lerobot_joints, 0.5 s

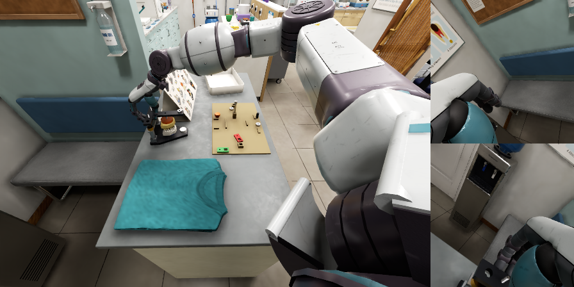R joints 127 56 -117 93 109 -39 -21, 790 -289 139, 3 -1 -100, 68 74 1, 26, tips 21 33 153, 33 79 154, 9 80 154. L joints 106 39 -45 106 61 -110 49, 721 175 466, 1 0 -100, -100 0 -1, 119, tips 22 14 152, 30 -130 154, 6 -130 154. Torso joints 487. Base. Head -47 45. Camera 167 -59 573, 48 -51 -71, -73 -68 0
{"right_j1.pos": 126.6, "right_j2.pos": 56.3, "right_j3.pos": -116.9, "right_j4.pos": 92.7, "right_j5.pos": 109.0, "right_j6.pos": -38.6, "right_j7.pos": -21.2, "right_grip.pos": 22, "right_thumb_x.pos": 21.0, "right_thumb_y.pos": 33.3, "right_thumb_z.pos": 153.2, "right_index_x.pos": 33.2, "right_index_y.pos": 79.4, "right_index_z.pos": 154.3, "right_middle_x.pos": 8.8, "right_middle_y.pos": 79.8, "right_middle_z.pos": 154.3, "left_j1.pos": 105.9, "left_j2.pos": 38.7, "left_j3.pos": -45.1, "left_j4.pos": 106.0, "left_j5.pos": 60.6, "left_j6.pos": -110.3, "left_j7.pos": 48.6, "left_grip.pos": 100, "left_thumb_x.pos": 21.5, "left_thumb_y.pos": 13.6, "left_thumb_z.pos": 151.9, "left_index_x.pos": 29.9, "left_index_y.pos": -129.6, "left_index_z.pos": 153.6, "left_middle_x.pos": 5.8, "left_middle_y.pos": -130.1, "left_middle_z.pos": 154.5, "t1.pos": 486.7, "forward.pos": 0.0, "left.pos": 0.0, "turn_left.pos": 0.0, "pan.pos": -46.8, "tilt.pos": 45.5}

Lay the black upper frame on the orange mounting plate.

{"right_j1.pos": 126.0, "right_j2.pos": 56.0, "right_j3.pos": -117.6, "right_j4.pos": 92.5, "right_j5.pos": 108.7, "right_j6.pos": -37.5, "right_j7.pos": -21.3, "right_grip.pos": 9, "right_thumb_x.pos": 22.8, "right_thumb_y.pos": 62.5, "right_thumb_z.pos": 144.2, "right_index_x.pos": 31.5, "right_index_y.pos": 66.1, "right_index_z.pos": 150.3, "right_middle_x.pos": 8.0, "right_middle_y.pos": 65.4, "right_middle_z.pos": 148.4, "left_j1.pos": 105.6, "left_j2.pos": 38.8, "left_j3.pos": -45.1, "left_j4.pos": 106.1, "left_j5.pos": 60.6, "left_j6.pos": -110.2, "left_j7.pos": 48.6, "left_grip.pos": 100, "left_thumb_x.pos": 21.5, "left_thumb_y.pos": 13.6, "left_thumb_z.pos": 151.9, "left_index_x.pos": 29.9, "left_index_y.pos": -129.6, "left_index_z.pos": 153.6, "left_middle_x.pos": 5.8, "left_middle_y.pos": -130.1, "left_middle_z.pos": 154.5, "t1.pos": 487.9, "forward.pos": 0.0, "left.pos": 0.0, "turn_left.pos": 0.0, "pan.pos": -46.8, "tilt.pos": 45.5}
